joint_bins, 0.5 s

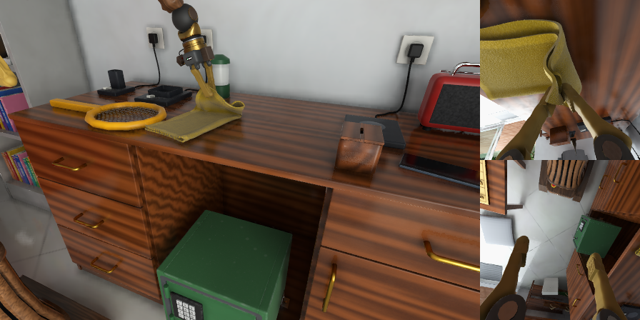R joints 116 5 76 87 116 81 -103, 428 43 977, 0 0 -100, 0 100 0, 100. L joints 135 36 -35 84 38 -34 -82, 437 613 844, 34 -1 -94, 6 100 1, 6. Torso joints 320. Camera 821 -99 1043, -32 82 -48, 93 37 1

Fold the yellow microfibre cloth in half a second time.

128 128 128 128 128 128 128 255 162 136 138 174 104 159 68 0 128
